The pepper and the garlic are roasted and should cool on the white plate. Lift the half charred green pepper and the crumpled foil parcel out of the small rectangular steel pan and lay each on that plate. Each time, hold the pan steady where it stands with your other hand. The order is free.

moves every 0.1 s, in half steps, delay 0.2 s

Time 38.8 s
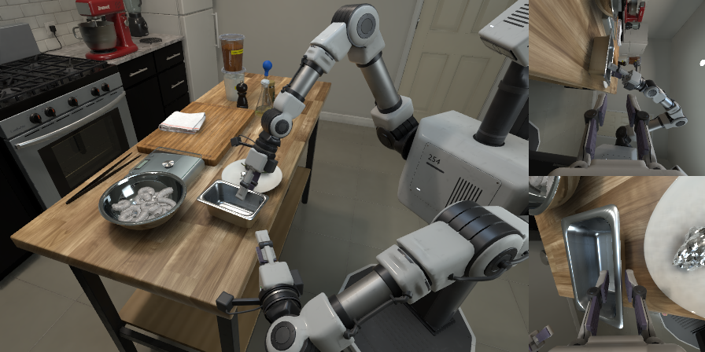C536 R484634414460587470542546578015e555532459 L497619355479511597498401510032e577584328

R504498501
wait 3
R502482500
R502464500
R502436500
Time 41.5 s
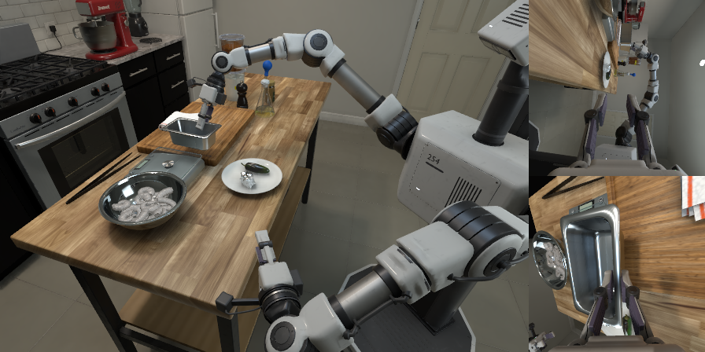C536 R442616487465587465532546583011e540559510 L496619355479511597498401510032e577584327

R466550537
R485554519
R499538506
R506516499
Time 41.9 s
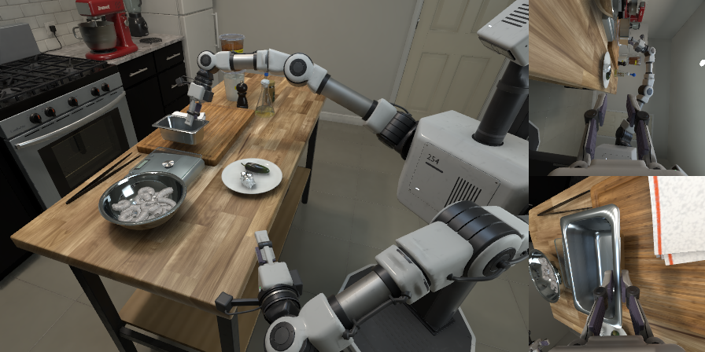C536 R431622500466587464531546583011e527574502 L496620355479511597498401510032e577584327

R507504498
hold
hold
R504500499500500500526
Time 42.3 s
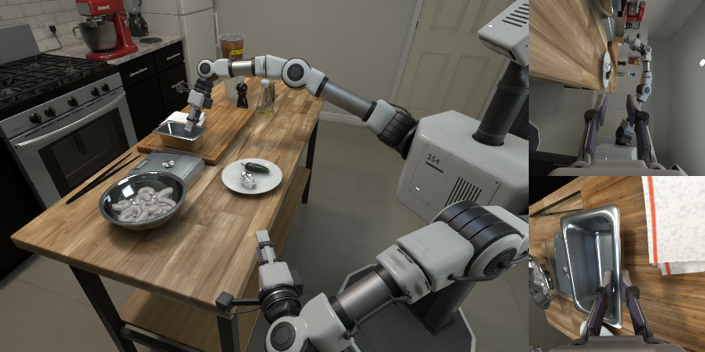C536 R430627501465587465531546583011e527577503 L497619355479511597498401510032e577584327

hold
hold
hold
hold
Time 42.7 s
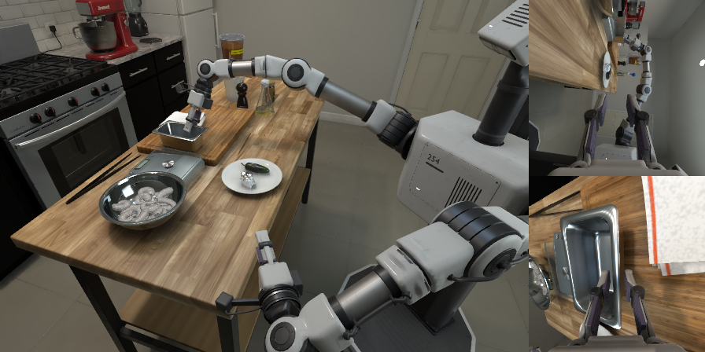C536 R429627501465587465531546583033e526577503 L496620355479511597498401510032e577584327

hold
R506496499
R510488502
R517474508
R527452515
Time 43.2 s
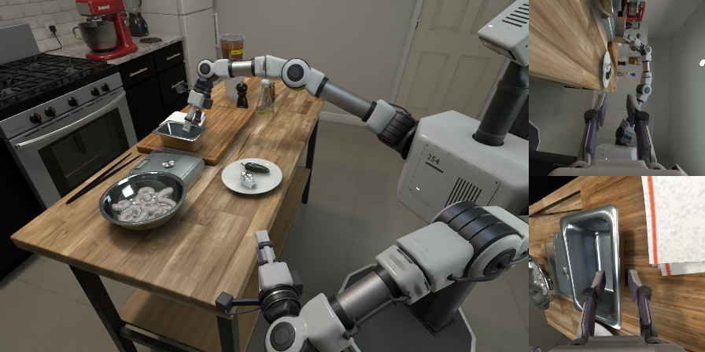C536 R430627501465587465531546583037e526577503 L496620355479511597498401510032e577584327

R538432522500500500540
R549418518500500500540
R559414512500500500540
R564418507500500500539
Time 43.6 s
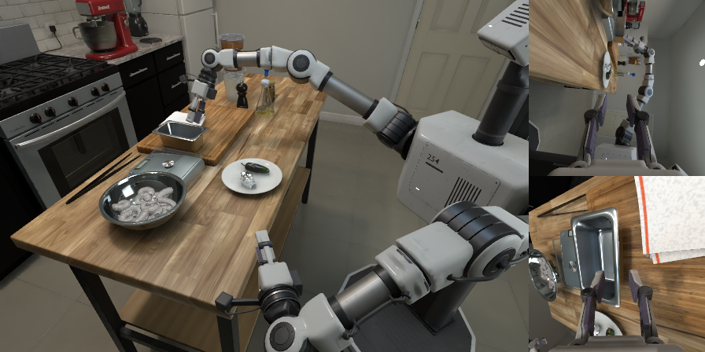C536 R434617504465587465531546583046e531571507 L496619355479511597498401510032e577584327

R561424503
R549440502
R533460500
R519482498 L502500499
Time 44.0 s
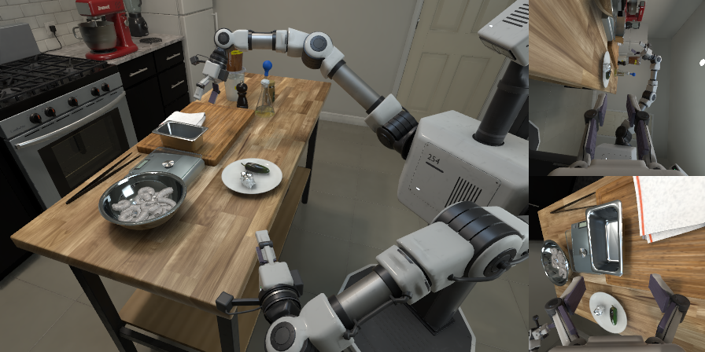C536 R446601506464586465530547583096e543560516 L497619355479511597498401510032e577584327

R509492498
hold
hold
hold
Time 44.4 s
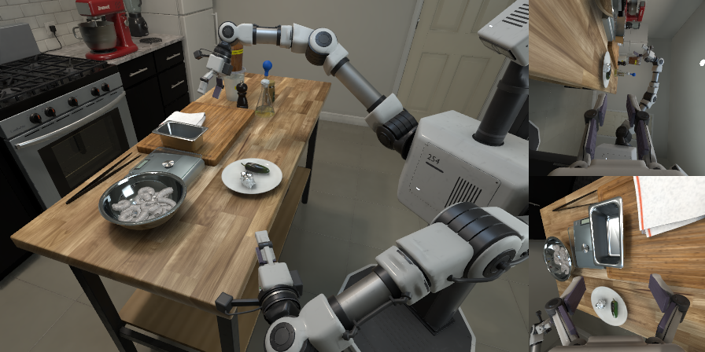C536 R448598506464587465531546583096e547558518 L496620354479511597498401510032e577584327

hold
hold
R507498498
hold
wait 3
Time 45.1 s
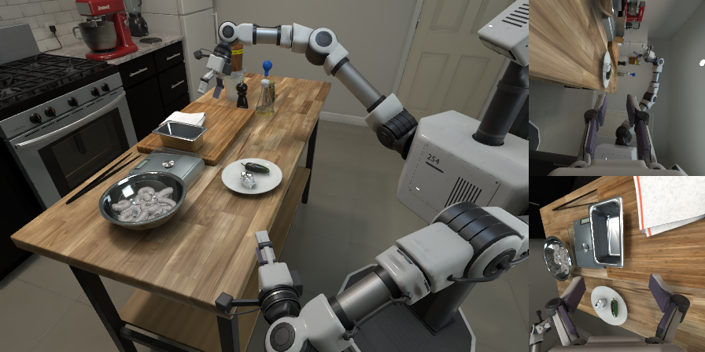C536 R449598506465587465531546583096e547558518 L496620354479511597498401510032e577584327

hold
hold
hold
hold
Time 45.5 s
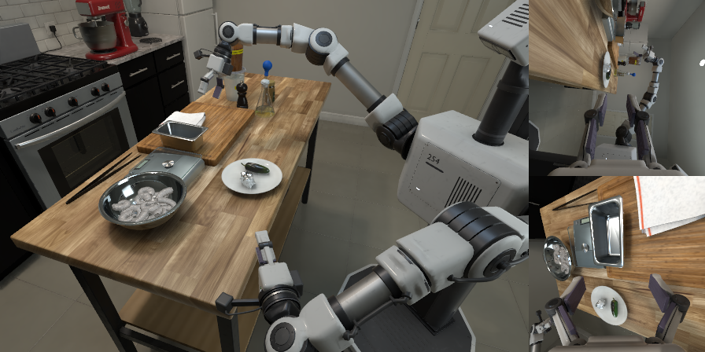C536 R449598506465587465531546583096e547558518 L496620354479511597498401510032e577584327

hold
hold
hold
hold
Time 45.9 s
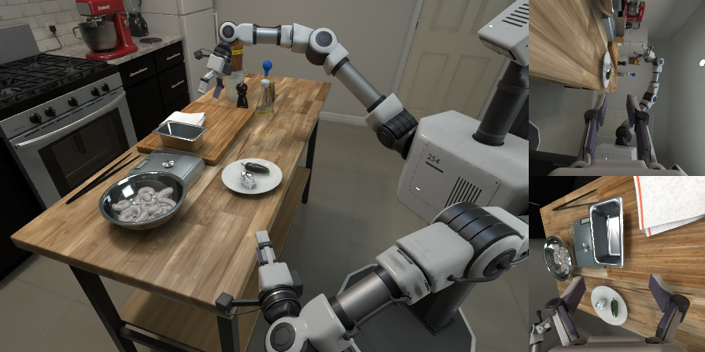C536 R449598506465587465531546583096e547558518 L496620354479511597498401510032e577584327

done
